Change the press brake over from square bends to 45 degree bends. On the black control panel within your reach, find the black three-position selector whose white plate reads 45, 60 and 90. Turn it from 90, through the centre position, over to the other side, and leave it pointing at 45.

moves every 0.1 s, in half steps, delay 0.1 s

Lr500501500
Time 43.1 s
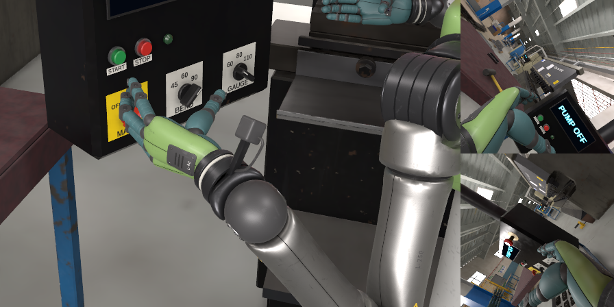C531 R565622594440486421420502561096t515488623i521606624m504606625r487607622l472604602e682676597 L487613476499482598600508502096t515512623i521394624m504394625r487393622l472396602e562692444

L492506512498500503500t500494501i500506501m500506500r500506500l500504502
L483518530496500509500t500489501i500511501m500512500r500512500l500509504
L476532549496498514500t500489501i500512501m500512500r500512500
L469542566494496517500t500487500i500512500m500512500r500512500
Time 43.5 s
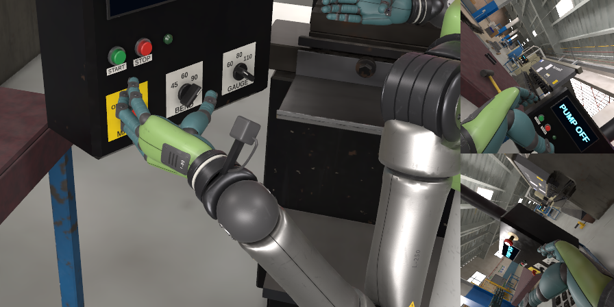C531 R565622594440486421420502561096t515488623i521606624m504606625r487607622l472604602e682676597 L484617482500484599599514503083t515502624i521405626m504404625r487404622l472403606e562693449

L469548580490494520500t500488500i500511500m500512500r500512500l501505503
L477548583489488521500t500488500i500511500m500512500r500512500l501510503e533508531
L488546585487484523500t500494500i500505500m500507500r500506500l501511503e553502496
L496546586487482523500t500490500i500504500m500502500r500505500l500509501e557498482
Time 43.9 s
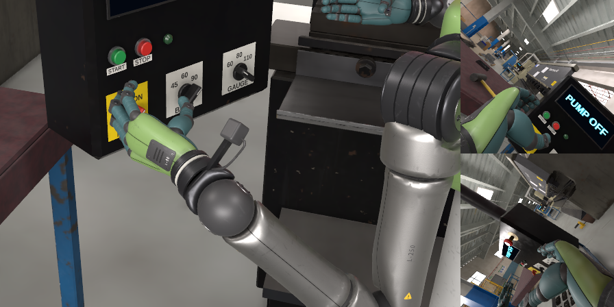C531 R565622594440486421420502561096t515488623i521606624m504606625r487607622l472604602e682676597 L479627498495491599596528507059t515490624i521417626m504416625r488416622l473411609e566695457

L505548587487478523500t500499500m500502500l500503500e558496481
L515546584489476521500t500497500i500504500m500504500r500504500l500504500e556492479
L523542575490474520500t500491499i500506499e557494501
L530540572490474522500t501478496i500512498m500507498l500502500e564496530
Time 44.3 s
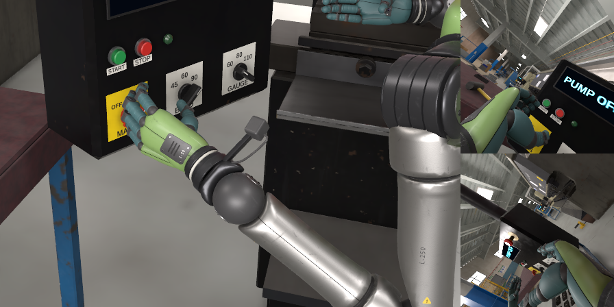C531 R565622594440486421420502561096t515488623i521606624m504606625r487607622l472604602e682676597 L481638519476499597586547521049t515484624i521421625m504421625r488421622l473419609e581694454

L536536566490474522500t500497500i500502500m500502500e564494534
L541536562490474520500t500507501i500497501m500499500e558490514
L544532557491474518500m500498501e539488485
L546530554490472520500
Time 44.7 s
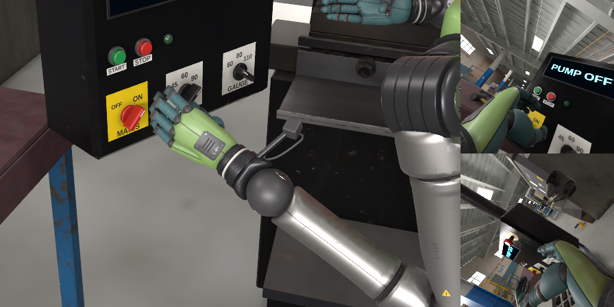C531 R565622594440486421420502561096t515488623i521606624m504606625r487607622l472604602e682676597 L489646532457501590572561533045t515482624i521423626m504422625r488421622l473419609e593692457

L549532553488472518500e499492461
L547530549490472515500e489498476
L541526543493474514500e485502490
L534520536494478513500e484504502
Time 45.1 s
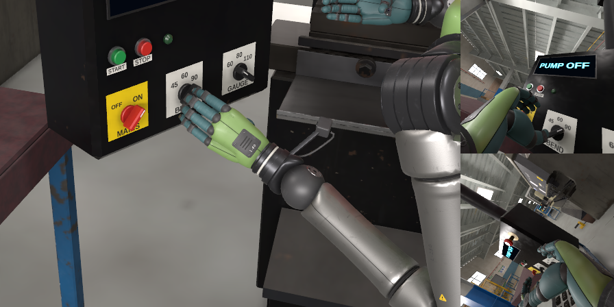C531 R565622594440486421420502561096t515488623i521606624m504606625r487607622l472604602e682676597 L498652542440502580557571541047t515484625i521422626m504422625r488421622l473419609e593691452

L526514529493482510500e486506507
L517510521496486507500e489504510
L511506512498492503500e494502506
L504502505499498502500e496502502
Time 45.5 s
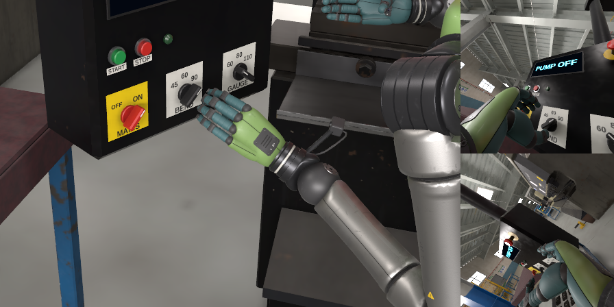C531 R565622594440486421420502561096t515488623i521606624m504606625r487607622l472604602e682676597 L503655547430500572546576545047t515484625i521422626m504422625r488421622l473419609e590692453

hold
hold
L497498501t500498500i500501500l500501500
L488498511t500494500i500506500m500505500r500505500l500505500e478506507
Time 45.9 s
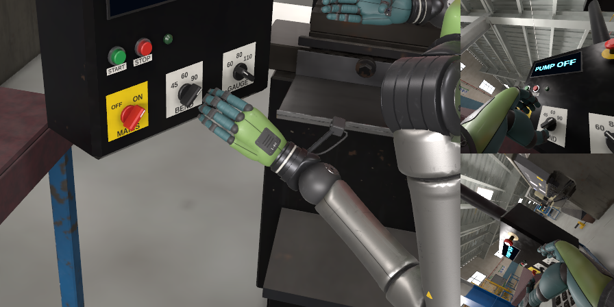C531 R565622594440486421420502561096t515488623i521606624m504606625r487607622l472604602e682676597 L503655547430500571546577545047t515484625i521422626m504422625r488421622l473419609e590692454

L476498522e458512513
L467498529t500495500i500506500m500505500r500505500l500505500e447512518
L466496530t500495500i500506500m500505500r500505500l500505500e444512521
L470498528i500506500m500505500r500505500l500505500e444508516
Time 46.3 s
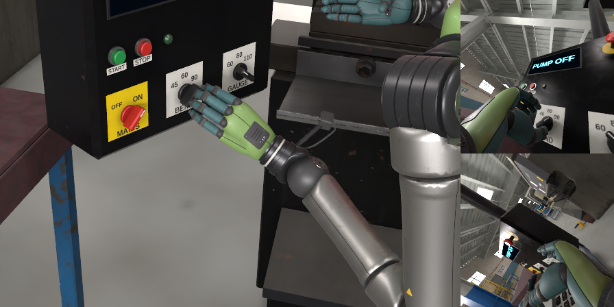C531 R565622594440486421420502561096t515488623i521606624m504606625r487607622l472604602e682676597 L497655552430500572546577545036t515478625i521428626m504427625r488426622l473424609e582694456

L476500522t500496500i500506500m500505500r500505500l500505500e450504511
L482500517t500495500i500506500m500505500r500505500l500505500e461502508
L488500511i500506500m500505500r500505500l500505500e472500503
L494500506t500495500i500506500m500505500r500505500l500505500e477500499
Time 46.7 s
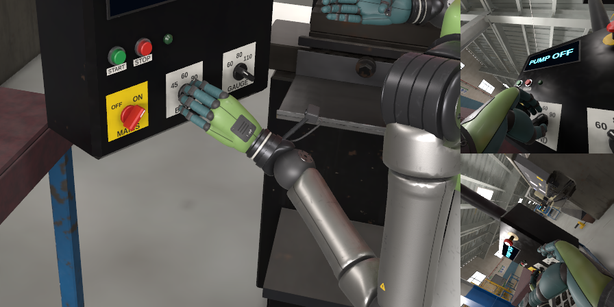C531 R565622594440486421420502561096t515488623i521606624m504606625r487607622l472604602e682676597 L492654557430500572546577545024t515473625i521436626m504433625r488433622l472431609e571696459

L498500503t500495500i500506500m500505500r500505500l500505500e482500495
Lt500495500i500506500m500505500r500505500l500505500
L500500500503500499500t499495500i500507500m500505500r500505500l500505500
L500500500510500492500t499495500i500504500m500505500r500505500l500505500e495500504
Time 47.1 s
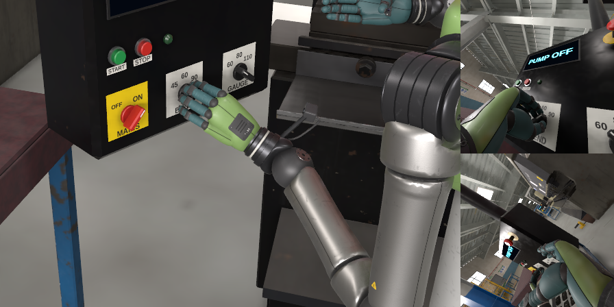C531 R565622594440486421420502561096t515488623i521606624m504606625r487607622l472604602e682676597 L492654558430500572546576546011t515467625i521443626m504440625r488439622l472438609e567696459

L500500500516500482500t500495500i500501499m500505500r500505500l500505500e490500508
L498498499527500473500t500499500m500505500r500505500l500505500e490502512
L497496498535500465500t502486495i499510496m500503498r500503499l500508500e487502520
L495496497541500460500t503474489i499517494m500506496r501505498e479500522
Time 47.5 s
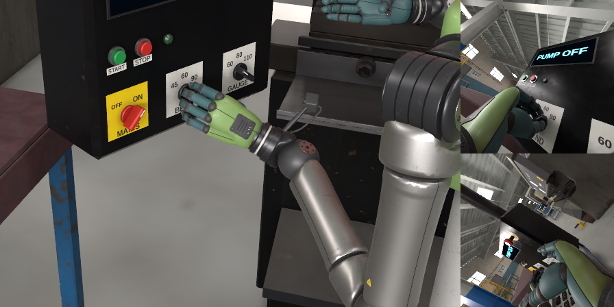C531 R565622594440486421420502561096t515488623i521606624m504606625r487607622l472604602e682676597 L492654557430499571557560556009t515467625i521444626m504443626r487442623l472443609e566696460

L495498497543500456500t505464482i498521492m500508495r501506497e469500523
L495496497547500454500t504465483e461498523
L495496497546502456500r500505498e459496523
L495496497544502455500e455494521
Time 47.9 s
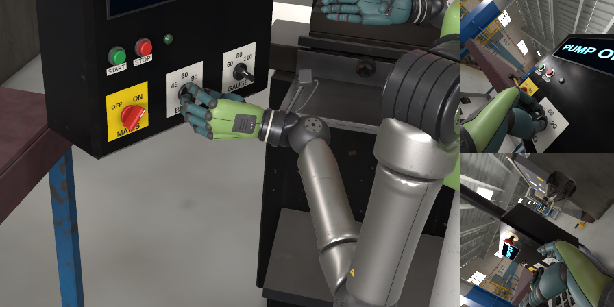C531 R565622594440486421420502561096t515488623i521606624m504606625r487607622l472604602e682676597 L491654557430499571571511570005t515465625i525447626m503444625r488443622l472449609e557695466

L495496497544500455500t505466483i494519491e453492522
L495498497546500456500e451490521
L493498496546500456500e464492519
L493500496544502455500e474492519
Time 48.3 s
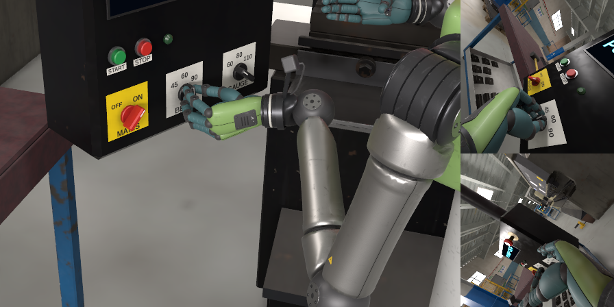C531 R565622594440486421420502561096t515488623i521606624m504606625r487607622l472604602e682676597 L490654556430499571568469566005t514465624i522446626m503444625r487443622l472449609e549694469

L495500497544502455500e476494515
L495500497542500458500e482494512
L495500497538500463500e502500516
L497500498529500471500t507466484i497521490r501506498
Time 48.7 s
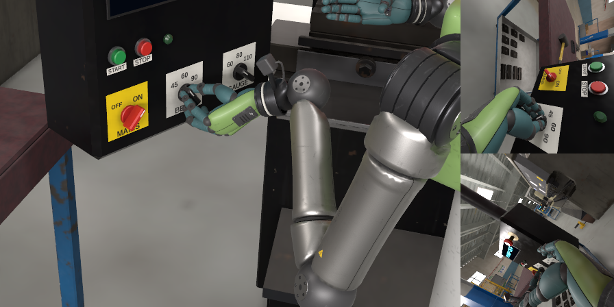C531 R565622594440486421420502561096t515488623i521606624m504606625r487607622l472604602e682676597 L490655556430500571548427548005t514465624i522446626m503444625r487443622l472449609e545693474

L497498498520500480500
L497498498511500490500
hold
hold
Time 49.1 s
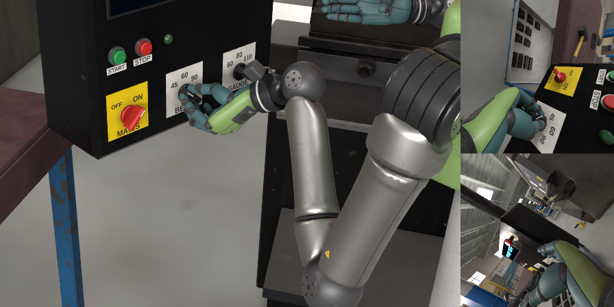C531 R565622594440486421420502561096t515488623i521606624m504606625r487607622l472604602e682676597 L490655555430500571541418541005t514465624i522446626m503443625r487442622l472449609e548693476

L497496498505500496500
L497498498510500492500
L497498498510500492500
L497498498510500492500
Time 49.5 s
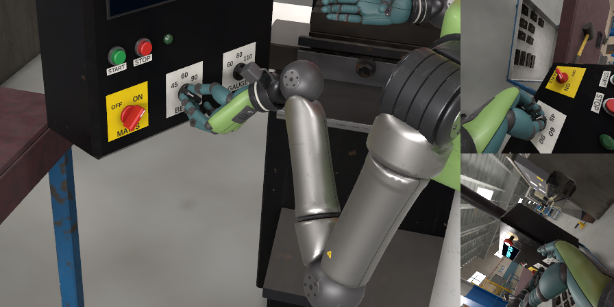C531 R565622594440486421420502561096t515488623i521606624m504606625r487607622l472604602e682676597 L490655555430500571537415537005t513465624i522447626m503443625r487441623l472449609e549694476

Lt509466484r501509496
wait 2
L499498497t505482494i498510496m501504498r501505498
L501498496t499500500i500500501m500501500r500500501
L505498492t500501500i500499500m500499500r500499500l500499500
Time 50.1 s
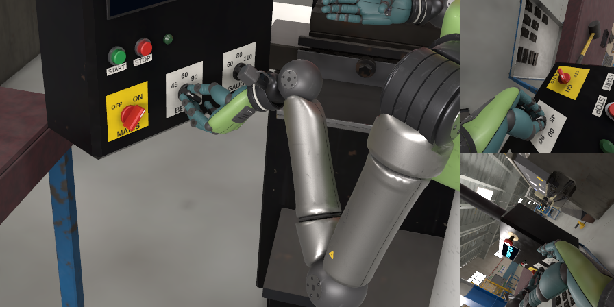C531 R565622595440486421420502561096t515488623i521606624m504606625r487607622l472604602e682676597 L490655555430500571535413534006t512466624i521447626m503443625r487440622l472449609e550694477

L513500487t500501500i501499500m500498500r500498500l500498500
L529506485495500504500t501501499i501496500m500498499r500498499l500497500
L545510486492500509500t501502500i500499499m500497500r500497500l500496500
L554514487485500516500t502507500i500487499m500492500r500493499l500490500
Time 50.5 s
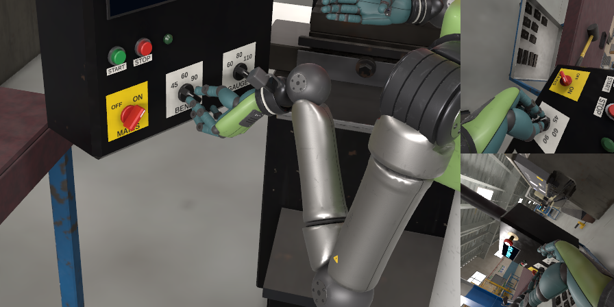C531 R565622594440486421420502560096t515488623i521606624m504606625r487607622l472604602e682676597 L494656552430500571537414536009t512467624i522447626m503440625r487437623l472447609e552694474

L558516485479500522500t502511500i500483500m500487500r501491499l500485500e515502459
L555514486476500522500t502514500i499480499m500484500r501488499l500481500
L547512490478500524500t502516500i499484499m501482500r501489500l501482501
L535510494481500519500t501517500i499480499m501483500r500486501l500478500
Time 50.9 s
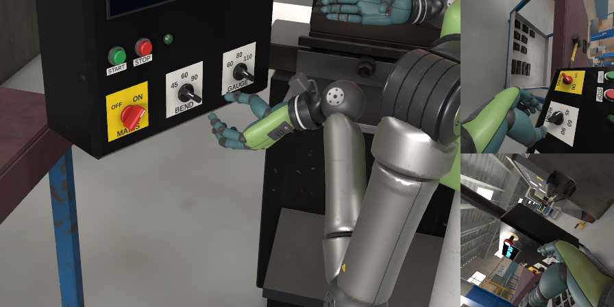C531 R565622594440486421420502561096t515488623i521606624m504606625r487607622l472604602e682676597 L506658549430500571549428548037t514480624i521429626m503426625r488426622l472429609e556695466

L525506495486500515500t501518500i500480500m501482500r500484501l500483499
L514504497t500519500i500479500m500482500r500481500l501485496
Lt500518499i500485500m500482500r500478499l501486494
L500500500500500500500t500513498i500490499r500485499
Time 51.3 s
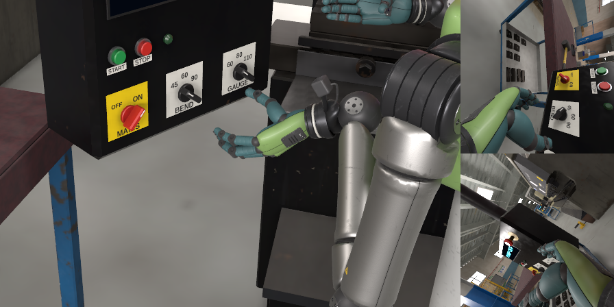C531 R565622594440486421420502561096t515488623i521606624m504606625r487607622l472604602e682676597 L511660548430500572556437554083t515502625i521405626m504403626r488406623l473408608e557695462

Li500492498r500491499
Ll499495497
hold
Lr500499500
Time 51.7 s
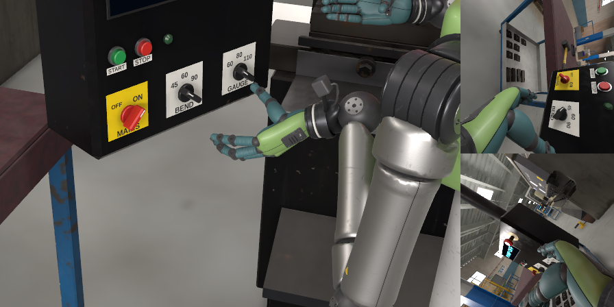C531 R565622594440486421420502561096t515488623i521606624m504606625r487607622l472604602e682676597 L511660548430500572556437554096t515512623i521394624m504394625r488394622l473398604e557695462

hold
hold
hold
hold
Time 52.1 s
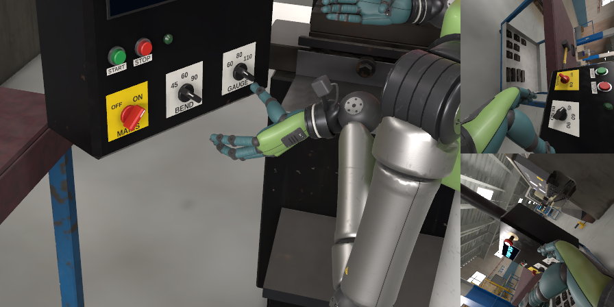C531 R565622594440486421420502561096t515488623i521606624m504606625r487607622l472604602e682676597 L511660548430500572556437554096t515512623i521394624m504394625r488393622l473399604e557695462

hold
hold
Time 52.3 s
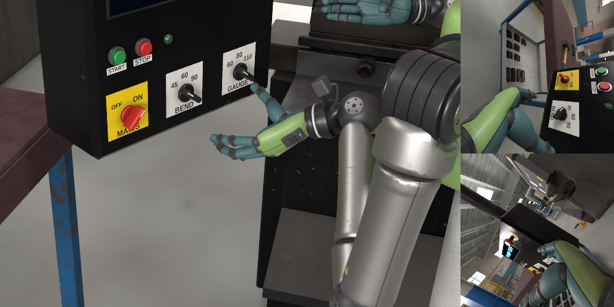C531 R565622594440486421420502561096t515488623i521606624m504606625r487607622l472604602e682676597 L511660548430500572556437554096t515512623i521394624m504394625r488393622l473399604e557695462

hold
hold
hold
hold
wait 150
done
